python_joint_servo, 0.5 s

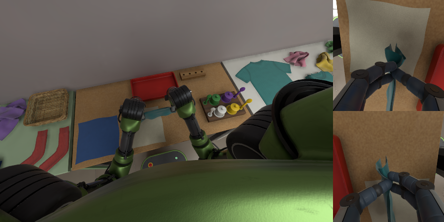R joints -20 -9 141 -12 -93 -166, 394 -126 153, 0 0 -100, -100 -2 0, 0, tips 0 -3 140, 12 7 145, -12 9 144. L joints -35 -5 137 -22 -97 -154, 385 61 152, 0 -1 -100, 100 1 0, 0, tips 0 14 141, 12 5 143, -12 2 142. Torso joints 612. Base. Camera 90 -7 795, 41 -11 -91, -25 -97 1
right.servo_j([-0.352, -0.163, 2.455, -0.214, -1.619, -2.890])
right.gripper.move(0.000)
right.move_thumb(0.000, -0.003, 0.140)
right.move_index(0.012, 0.007, 0.145)
right.move_middle(-0.012, 0.009, 0.144)
left.servo_j([-0.614, -0.090, 2.385, -0.384, -1.685, -2.687])
left.gripper.move(0.000)
left.move_thumb(0.000, 0.014, 0.141)
left.move_index(0.012, 0.005, 0.143)
left.move_middle(-0.012, 0.002, 0.142)
torso.move(0.612)
base.move(0.000, 0.000, 0.000)

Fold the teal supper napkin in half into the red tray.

right.servo_j([-0.357, -0.161, 2.454, -0.218, -1.621, -2.886])
right.move_thumb(0.000, 0.014, 0.130)
right.move_index(0.012, -0.014, 0.134)
right.move_middle(-0.012, -0.008, 0.136)
left.servo_j([-0.609, -0.092, 2.387, -0.381, -1.683, -2.690])
left.move_thumb(0.000, -0.006, 0.131)
left.move_index(0.012, 0.022, 0.133)
left.move_middle(-0.012, 0.015, 0.134)
base.move(0.000, 0.003, 0.000)
